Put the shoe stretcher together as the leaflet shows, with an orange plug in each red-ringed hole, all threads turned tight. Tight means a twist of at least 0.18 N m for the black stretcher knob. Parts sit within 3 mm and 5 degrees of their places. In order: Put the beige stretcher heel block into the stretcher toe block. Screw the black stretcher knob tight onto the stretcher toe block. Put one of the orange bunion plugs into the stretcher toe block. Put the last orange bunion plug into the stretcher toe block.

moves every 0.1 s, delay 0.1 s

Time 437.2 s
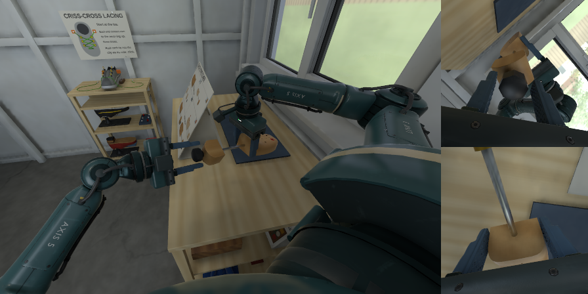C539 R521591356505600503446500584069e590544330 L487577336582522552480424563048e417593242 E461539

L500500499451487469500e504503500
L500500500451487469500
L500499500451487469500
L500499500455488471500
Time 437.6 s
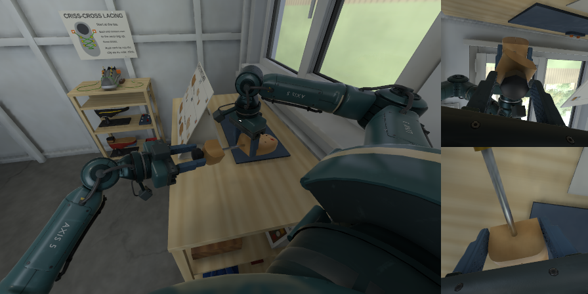C539 R521591356505600503446500584069e590544330 L487577336582522552447496585048e418594242 E461539

L500500500470492481500
hold
hold
hold
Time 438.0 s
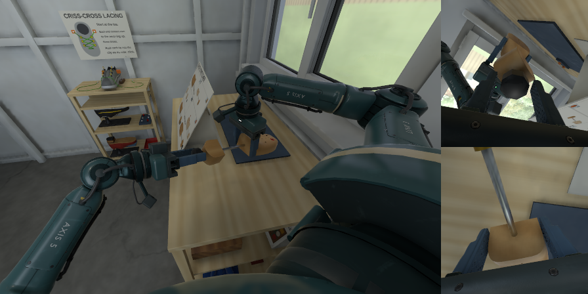C539 R521591356505600503446500584069e590544330 L487577336582522552443537574048e418594242 E461539

L500500499500500500460
L500500499500500500460
L500500500500500500460
L500500500500500500464
hold
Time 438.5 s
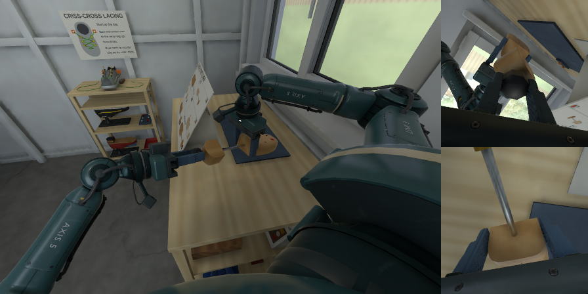C539 R521591356505600503446500584069e590544330 L487577336582522552443537574033e418594242 E461539

hold
L500500500511503507500
L500500500529508519500
L500500500543511527500
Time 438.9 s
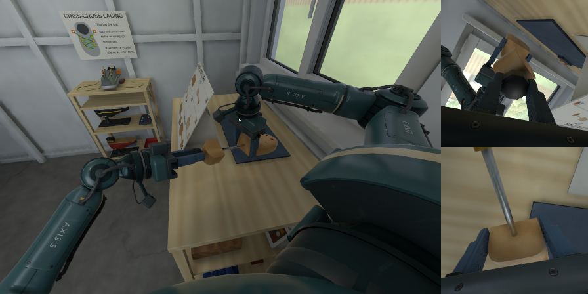C539 R521591356505600503446500584069e590544330 L487577336582522552443525579032e418594242 E461539

L500500500548513530500
L500499500549513531500
L500499500549513531500
L500500499549513530500e501501499
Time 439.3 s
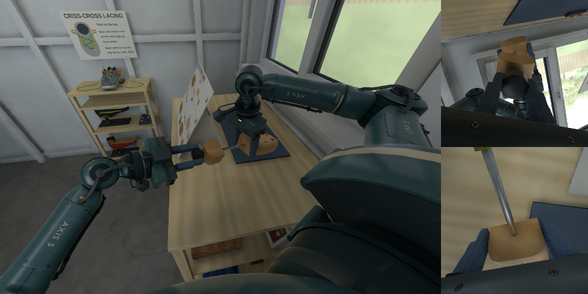C539 R521591356504600503446500584069e590544330 L487577336582523552465448578032e417593243 E461539

L500500500549513530500
L501500500549513530500
L501500500549513531500
L500500500550513531500
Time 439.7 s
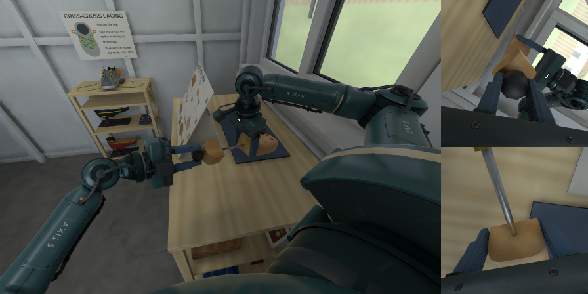C539 R521591356505600503446500584069e590544330 L487578336582523553510404526032e416593242 E461539

L500499500549514530500
L500499500549514530500
L501499500549514531500
L501499499549514531500
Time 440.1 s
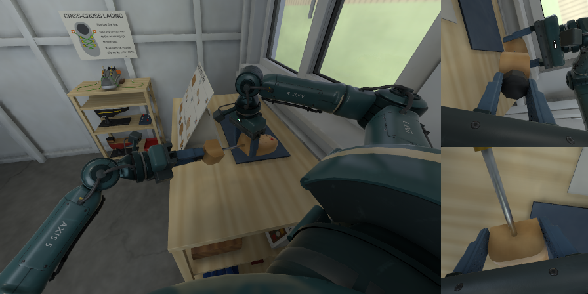C539 R521591356505600503447500585069e590544330 L487578336582523553549425456032e415592242 E461539

R500499500500499500500 L501500499549514530500
L500500499549514530500
L500500500549514530500
L500499500549514531500
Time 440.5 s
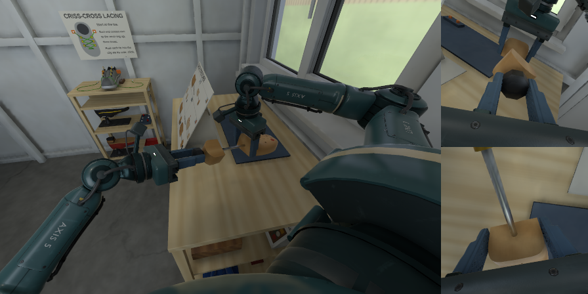C539 R521591356505600503446500584069e590544330 L487578336582522553553507416032e414592242 E461539

L500500500549514531500
L500500499548514531500e502502500
L500500499548514531500
L500500499548514531500
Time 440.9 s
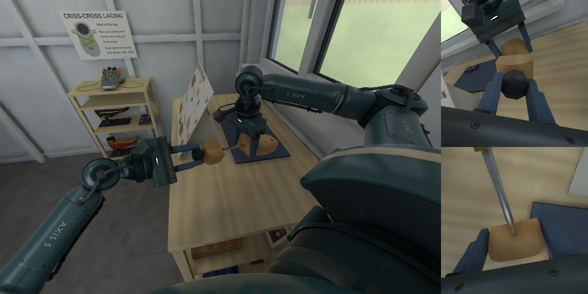C539 R521591356504600503446500584069e590544330 L487577336582522553524570433032e414591242 E461539

R500498500 L500500500549514531500
L500500500549514531500
L500500500549514532500
L500500499539511525500
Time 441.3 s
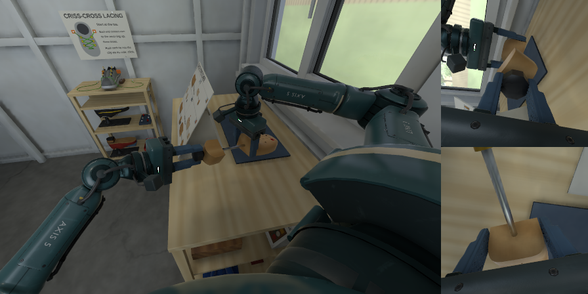C539 R521591356505600503446500584069e590544330 L487577336582522553477597495032e414591243 E461539

L500500499520506513500
L500500500505502504516
hold
L500500500500500500500
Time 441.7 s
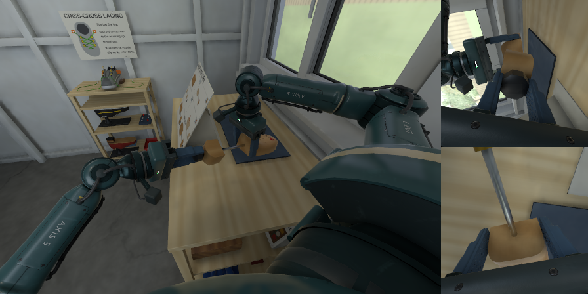C539 R521591356504600503446500584069e590544330 L487577336582523552461590522042e414591243 E461539

hold
hold
hold
L500500499489497493500
L500500499471492481500
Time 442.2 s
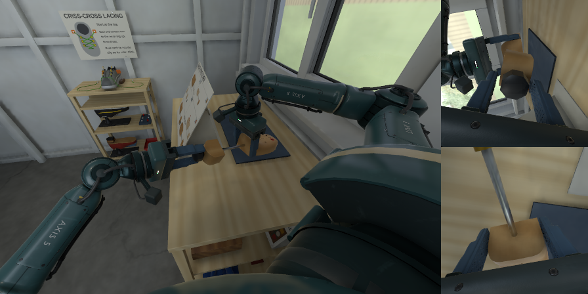C539 R521591356504600503446500584069e590544330 L487577336582522553462590522048e414591243 E461539

L500500500456488472500
L500500500451487469500e503502500
L500500500451487469500
L500500500451487469500
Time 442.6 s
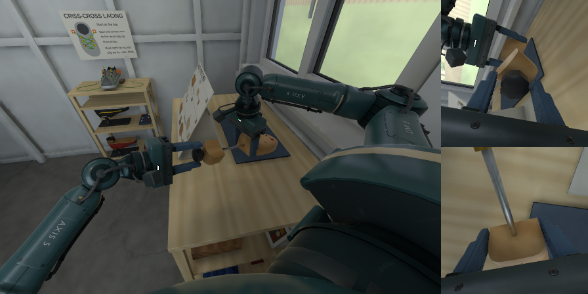C539 R521591356504600503446500584069e590544330 L487577336582522553495595468048e414591243 E461539

L500500500451487469500
L501500499450486468500
L501500499450486469500
L500500500451487469500
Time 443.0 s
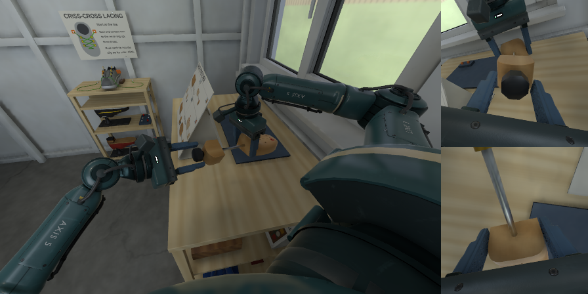C539 R521591356504600503446500584069e590544330 L487578336582522553539544420048e415592243 E461539

L499499500451487469500e503503500
L500500500451486469500
L501499499450486468500
L501499499451487468500
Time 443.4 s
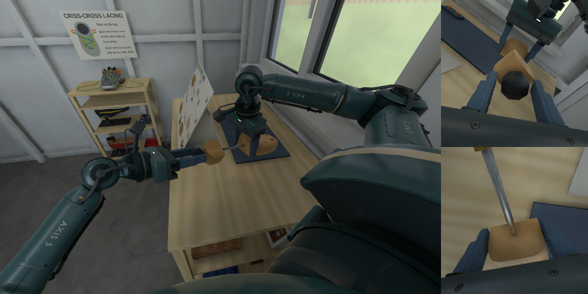C539 R521591356504600503446500584069e590544330 L487577336582523553557464426048e415592243 E461539

L500500500451487469500
L500500500450487469500
L500500500450486469500
L500499500451486469500e504503499
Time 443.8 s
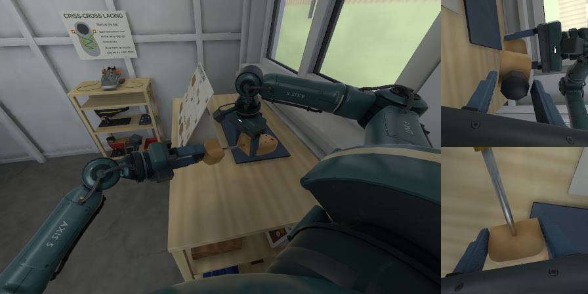C539 R521591356504600503446500584069e590544330 L487577336582522552535408484048e415592243 E461539

L500500500451487469500
L500500499451487468500
L499500500450486468500
L499499500450487469500
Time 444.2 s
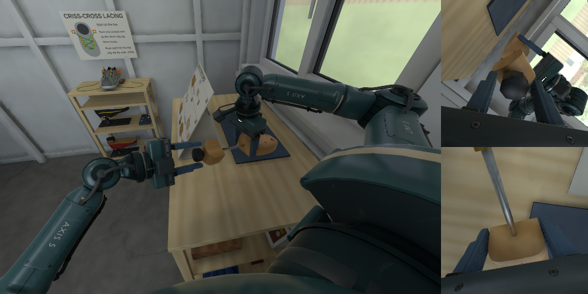C539 R521591356504600503446500584069e590544330 L487577336582522552489416552048e417594242 E461539

L500499500461490476500
L500500500480495488500
hold
hold
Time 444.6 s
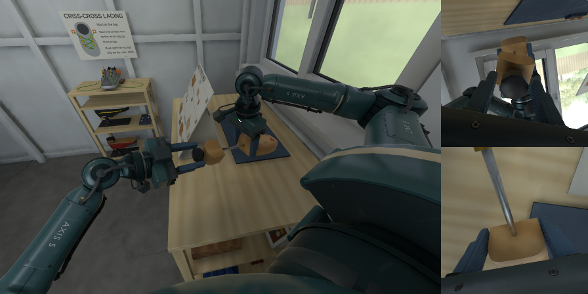C539 R521591356504600503446500584069e590544330 L487577336582523552458462582048e417594243 E461539

L500500499501500500460
L500500499500500500460
L500500500500500500460
L500499500500500500461
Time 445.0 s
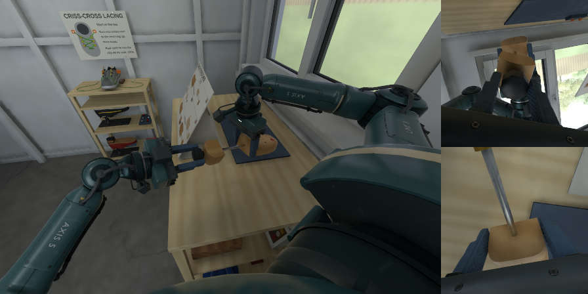C539 R521591356504600503446500584069e590544330 L487577336582523552458462582034e417594242 E461539

hold
hold
L500500500504501502500
L500500500520505512500
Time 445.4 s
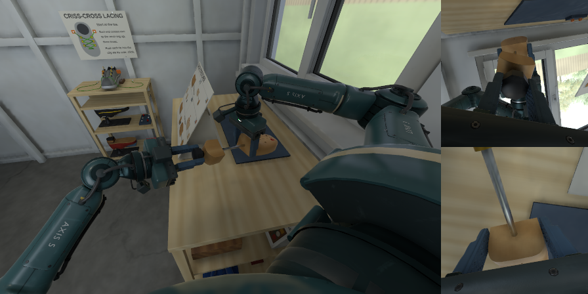C539 R521591356504600503446500584069e590544330 L487577336582523552458462582032e417593243 E461539

L501500500538510523500
L501500500547513530500
L500500500550513531500
L500500500550513531500
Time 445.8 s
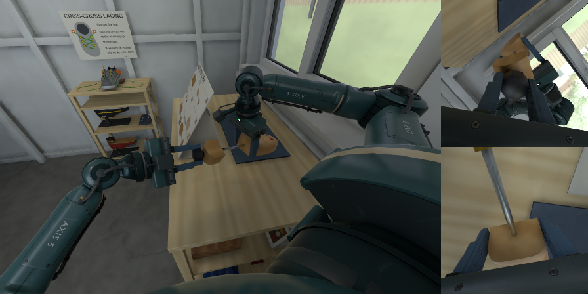C539 R521591356504600503446500584069e590544330 L487577336582523552490416553032e416593243 E461539

L500500500550513531500e501502499
L500500500550514531500
L501500500549514530500
L500500500550514531500
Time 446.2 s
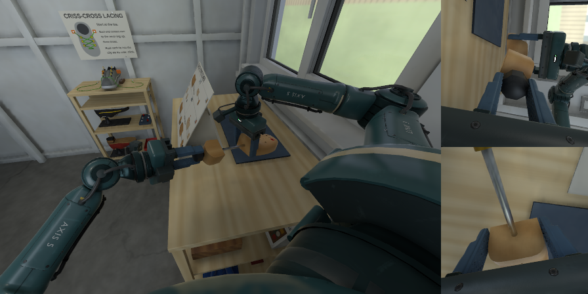C539 R521591356505600503446500584069e590544330 L487578336582523553540412476032e416592243 E461539

L500500499550514531500
L500500500550514531500
L501500500549514530500
L501500500549514531500
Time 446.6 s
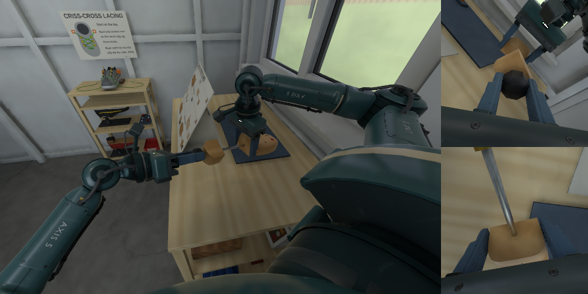C539 R521591356505600503446500584069e590544330 L487578336582523553557473423032e415592242 E461539

L501500500550514531500
L500500500549514531500
L500500500549514531500
L500499500549514531500
